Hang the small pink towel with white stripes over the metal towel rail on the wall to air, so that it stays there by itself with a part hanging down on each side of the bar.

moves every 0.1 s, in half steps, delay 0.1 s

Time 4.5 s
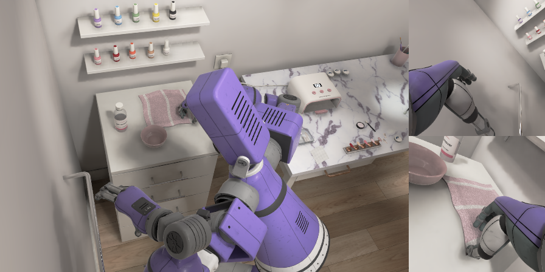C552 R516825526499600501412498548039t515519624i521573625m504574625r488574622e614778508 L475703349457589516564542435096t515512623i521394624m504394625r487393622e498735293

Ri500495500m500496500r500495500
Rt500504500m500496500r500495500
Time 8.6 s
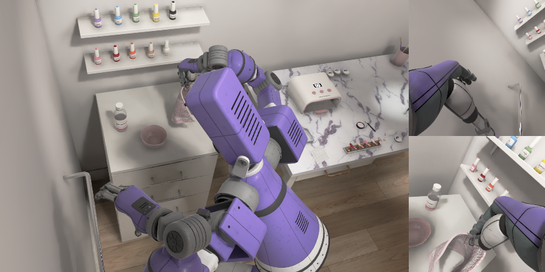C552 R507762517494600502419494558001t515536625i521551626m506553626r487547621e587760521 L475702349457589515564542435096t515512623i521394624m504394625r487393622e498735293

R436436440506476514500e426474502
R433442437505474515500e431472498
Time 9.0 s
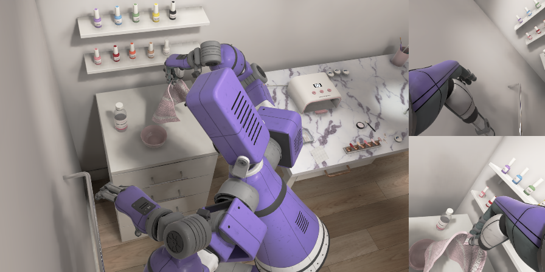C552 R493749505485599504411485544001t516536625i521552626m506553626r487547621e572753522 L475703349457589515564542435096t515512623i521394624m504394625r487393622e497735293

R436446434506474514500
R436446431505474515500
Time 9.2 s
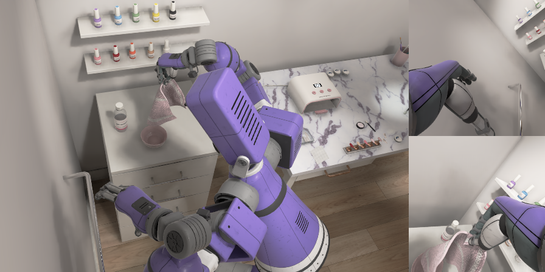C552 R486743498481598504409480535001t516536625i521552626m506553626r487547621e564750521 L475702349457589516564542435096t515512623i521394624m504394625r487393622e498735293

R440448430503476514500
R441446428503478514500
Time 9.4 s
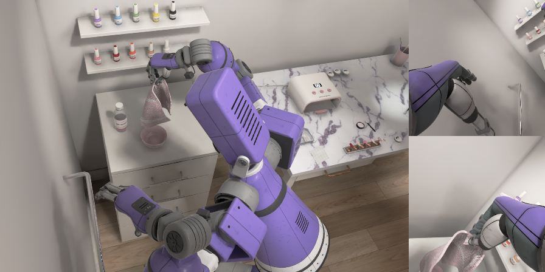C552 R479737491475597504407475526001t516536625i521552626m506553626r487547621e556748519 L475703349457589516564542435096t515512623i521394624m504394625r487393622e498735293

R444446425503478514500
R447446425502480513500
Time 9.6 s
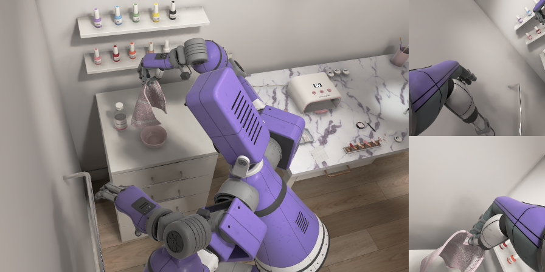C552 R473732483471596503406471518001t516536625i521552626m506553626r487547621e548745516 L475703349457589515564542435096t515512623i521394624m504394625r487393622e498735293

R448444424502480513500
R451446421502482513500
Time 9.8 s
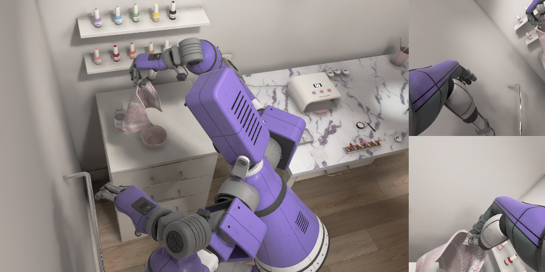C552 R467726476466594502406466511001t517536625i521552626m506553626r487547621e542742512 L475703349457589515564542435096t515512623i521394624m504394625r487393622e498735293

R454448421502484513500e443474455
R458448419500484514500
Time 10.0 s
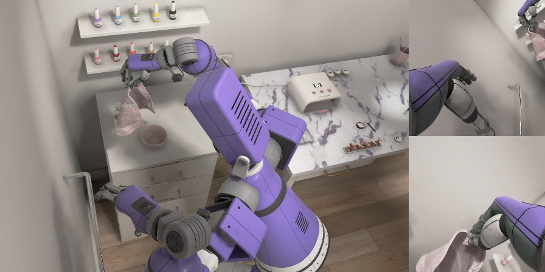C552 R462720467462593500407462504001t517536625i521553626m506553626r487547621e536738508 L475703349457589515564542435096t515512623i521394624m504394625r487393622e498735293

R458446416499484513500
R462448415499484513500
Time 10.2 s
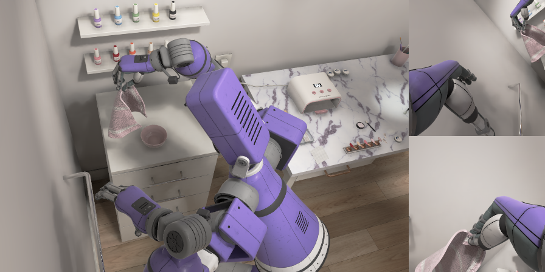C552 R457715459458591498409458499001t517536625i521553626m506553626r487547621e530735502 L475703349458589515564542435096t515512623i521394624m504394625r487393622e497735293

R463452411500486511500
R463458408500486511500
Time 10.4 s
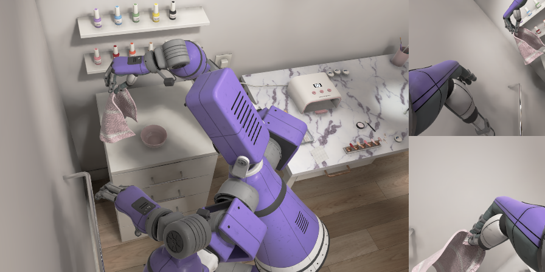C552 R453709450455589495411455494001t517537625i521553626m506553626r487547621e525731497 L475702349457589515564542435096t515512623i521394624m504394625r487393622e497735293

R465464406498486511500e479456455
R466468402498486511500e487448458
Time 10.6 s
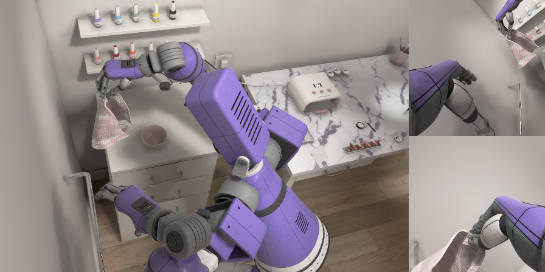C552 R449704440452588493413452490001t517537625i521553626m506553626r487547621e521727491 L475703349457589515564542435096t515512623i521394624m504394625r487393622e497735293

R472474402498488511500e486462457
R474482399498488511500e474476443
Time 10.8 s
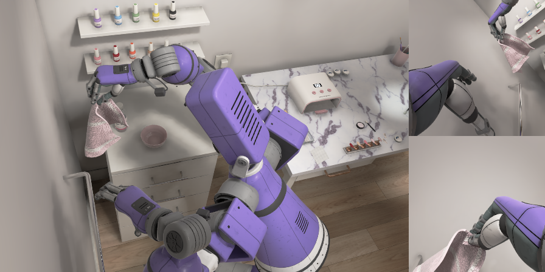C552 R445701430449586490416449485001t517537625i521553626m506553626r487547621e520721487 L475702349457589516564542435096t515512623i521394624m504394625r487393622e497735293

R474486396498488511500e471486437
R478494397498490511500e473494439
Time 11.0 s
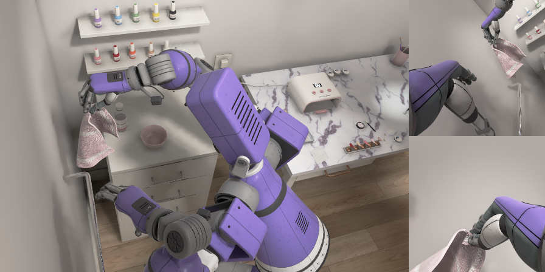C552 R442698419447584487418445482001t517537625i521553627m506553626r487547621e517718481 L475702349457589515564542435096t515512623i521394624m504394625r487393622e497735293

R483498399498492511500e481482441
R484500406497492509500e494468451
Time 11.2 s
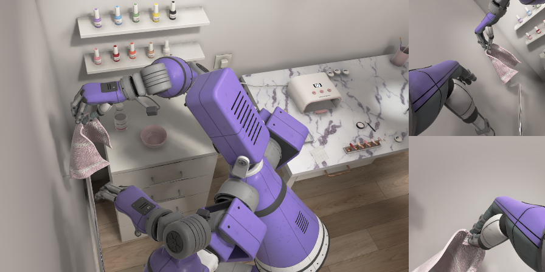C552 R439698408444582485421442480001t517537625i521553627m506553626r487547621e515717474 L475703349458589515564542435096t515512623i521394624m504394625r487393622e498735293

R486500421497492506500e503464462
R488500434497494506500e506468467
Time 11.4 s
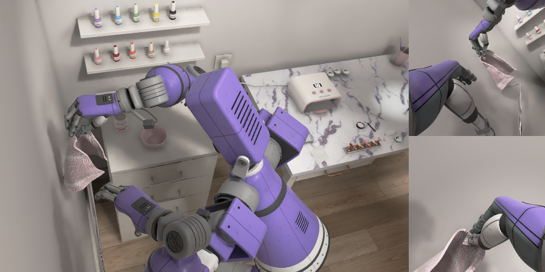C552 R438698398442580483423440478001t517537625i521554627m506553626r487547621e514714469 L475703349458589516564542435096t515512623i521394624m504394625r487393622e498735293

R490500447499496507500e506470470
R493500461499496504500e505478477
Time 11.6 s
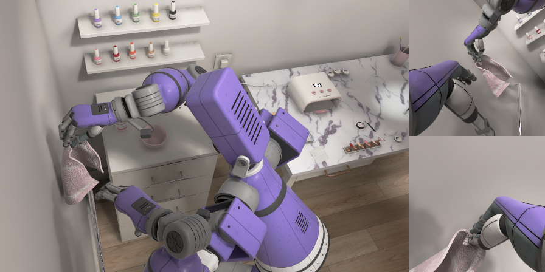C552 R436698390441579481425438477001t517537625i521554627m506553626r487547621e514710464 L475703349458589515564542435096t515512623i521394624m504394625r487393622e498735293

R495500473e504486484
R498500487499498501500e501496493
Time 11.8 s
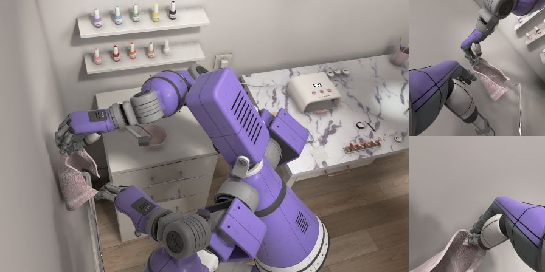C552 R435698386440578480426437476001t518537625i521554627m506553626r487547621e515708462 L475703349457589516564542435096t515512623i521394624m504394625r487393622e497735293

hold
hold
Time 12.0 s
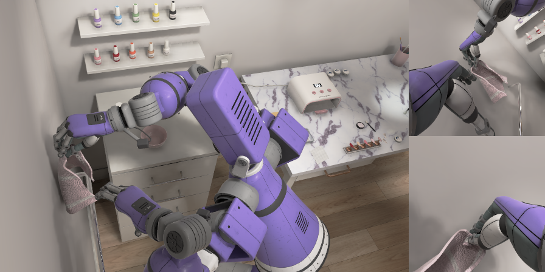C552 R435698384440577479427437476001t518537625i521554627m506553626r487547621e515707461 L475703349458589516564542435096t515512623i521394624m504394625r487393622e497735293

hold
hold
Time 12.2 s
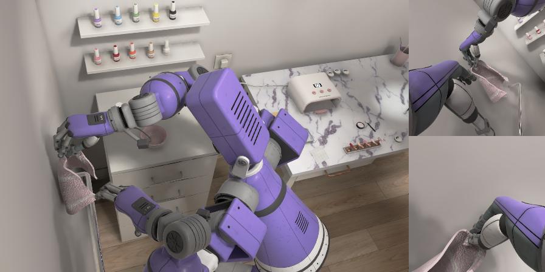C552 R435698384440577479427437476001t518537625i521554627m506553626r487547621e515707461 L475703349458589516564542435096t515512623i521394624m504394625r487393622e497735293

hold
hold
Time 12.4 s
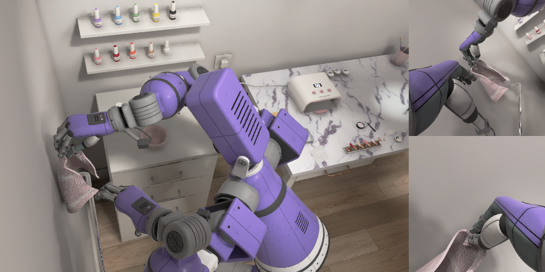C552 R435698384440577479427437475001t518537625i521554627m506553626r487547621e515707461 L475702349457589516564542435096t515512623i521394624m504394625r487393622e497735293

hold
hold
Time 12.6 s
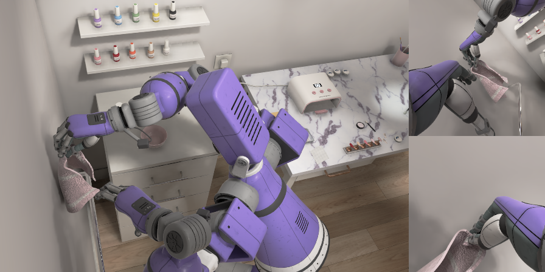C552 R435698384440577479427437475001t518537625i521554627m506553626r487547621e515707461 L475703349457589516564542435096t515512623i521394624m504394625r487393622e497735293

hold
hold
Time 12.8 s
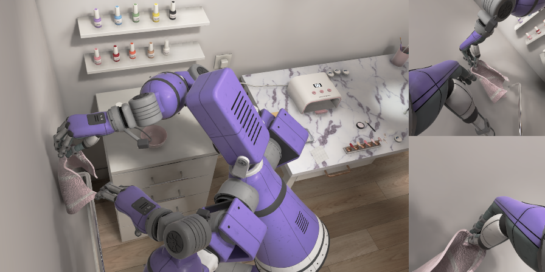C552 R435698384440577479427437475001t518537625i521554627m506553626r487547621e515707461 L475703349457589516564542435096t515512623i521394624m504394625r487393622e497735293

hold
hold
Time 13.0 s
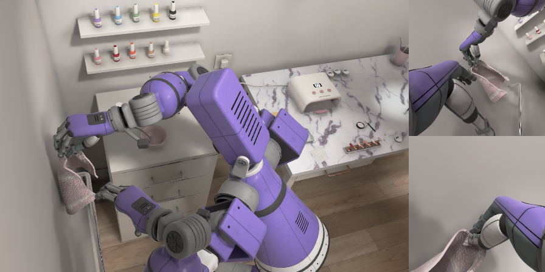C552 R435698384440577479427437475001t518537625i521554627m506553626r487547621e515707461 L475703349458589516564542435096t515512623i521394624m504394625r487393622e497735293

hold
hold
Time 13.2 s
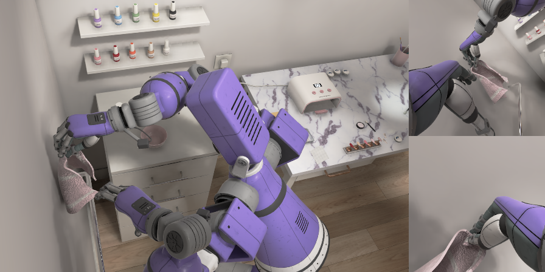C552 R435698384440577479427437475001t518537625i521554627m506553626r487547621e515707461 L475703349458589516564542435096t515512623i521394624m504394625r487393622e497735293

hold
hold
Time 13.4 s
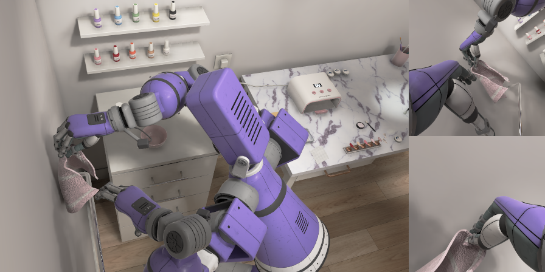C552 R435698384440577479427437475001t518537625i521554627m506553626r487547621e515707461 L475703349458589516564542435096t515512623i521394624m504394625r487393622e497735293

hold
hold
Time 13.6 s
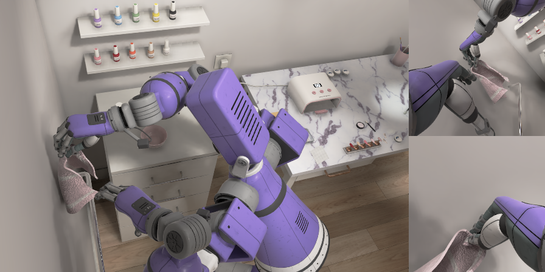C552 R435698384440577479427437475001t518537625i521554627m506553626r487547621e515707461 L475703349458589516564542435096t515512623i521394624m504394625r487393622e497735293

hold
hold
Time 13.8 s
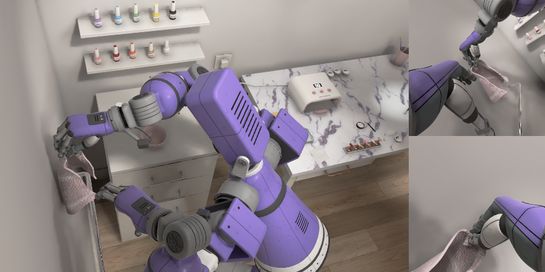C552 R435698384440577479427437475001t518537625i521554627m506553626r487547621e515707461 L475703349458589516564542435096t515512623i521394624m504394625r487393622e497735293

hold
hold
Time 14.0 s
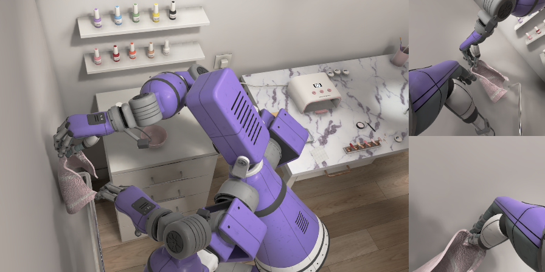C552 R435698384440577479427437475001t518537625i521554627m506553626r487547621e515707461 L475703349458589516564542435096t515512623i521394624m504394625r487393622e497735293

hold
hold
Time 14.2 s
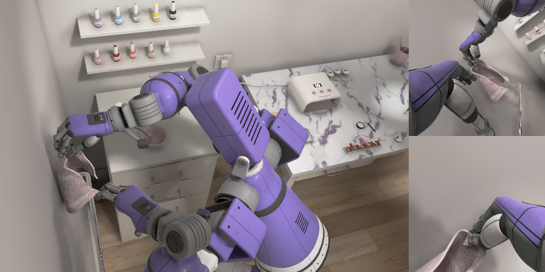C552 R435698384440577479427437475001t518537625i521554627m506553626r487547621e515707461 L475703349458589516564542435096t515512623i521394624m504394625r487393622e497735293

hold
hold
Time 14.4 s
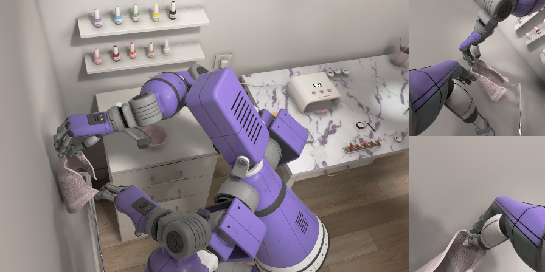C552 R435698384440577479427437475001t518537625i521554627m506553626r487547621e515707461 L475703349458589516564542435096t515512623i521394624m504394625r487393622e497735293

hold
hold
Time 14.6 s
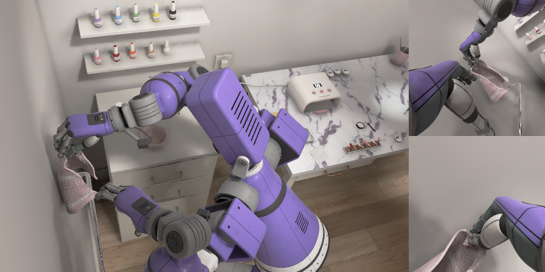C552 R435698384440577479427437475001t518537625i521554627m506553626r487547621e515707461 L475703349458589516564542435096t515512623i521394624m504394625r487393622e497735293

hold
R501516496e502496504
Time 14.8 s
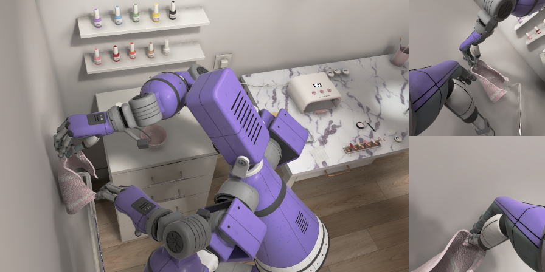C552 R435698384440577479427437475001t518537625i521554627m506553626r487547621e515707461 L475703349458589516564542435096t515512623i521394624m504394625r487393622e497735293

R504534490e506492508
R507554484501498499500e509488511
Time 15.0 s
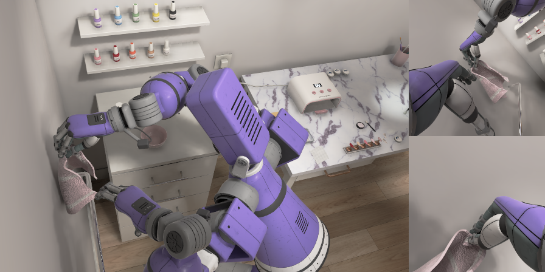C552 R435699384440577479427437475001t518537625i521554627m506553626r487547621e515707461 L475702349457589516564542435096t515512623i521394624m504394625r487393622e497735293

R507570481501498496500e509488508
R506578479e509486503
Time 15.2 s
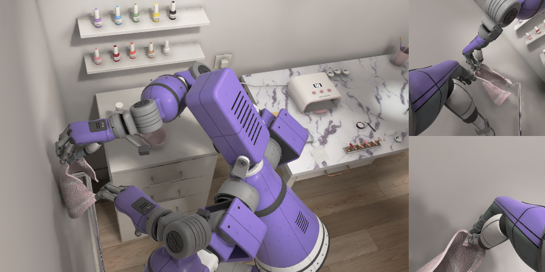C552 R436704382440578479427437475001t518537625i521554627m506553626r487547621e516706462 L475703349458589516564542435096t515512623i521394624m504394625r487393622e498735293

R508582477501498496500e506490497
R509578478501498496500e498502496
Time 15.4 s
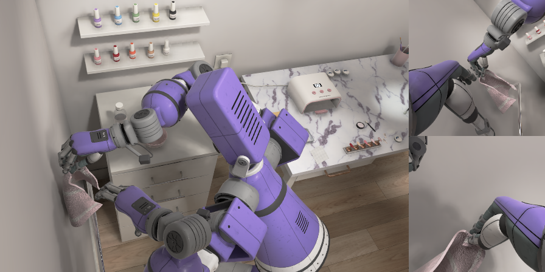C552 R436712380442578479426438475001t518537625i521554627m506553626r487547621e517705463 L475703349458589516564542435096t515512623i521394624m504394625r487393622e498735293

R509580478500498494500
R508580477500498494500
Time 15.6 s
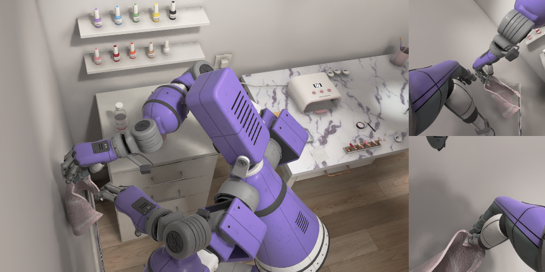C552 R437720378443579479425439474001t518537625i521554627m506553626r487547621e517705462 L475703349458589516564542435096t515512623i521394624m504394625r487393622e498735293

R508578477
R508578477501498496500
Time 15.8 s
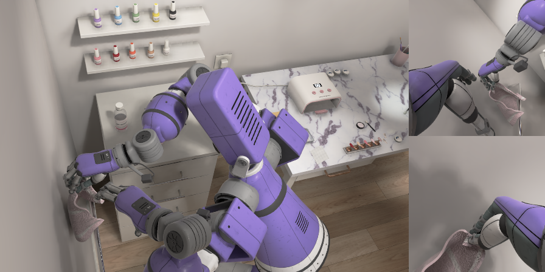C552 R438729375445580478424441473001t518537625i521554627m506553626r487547621e515708462 L475703349458589516564542435096t515512623i521394624m504394625r487393622e497735293

R509578478e477544489
R509578478501498496500e477550489
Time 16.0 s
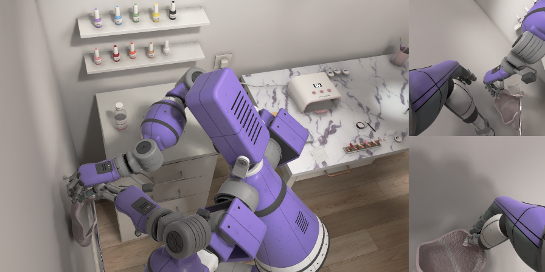C552 R439737373446581478424442473001t518537625i521554627m506553626r487547621e513712461 L475703349457589516564542435096t515512623i521394624m504394625r487393622e497735293

R512576481
R528570488500494494500
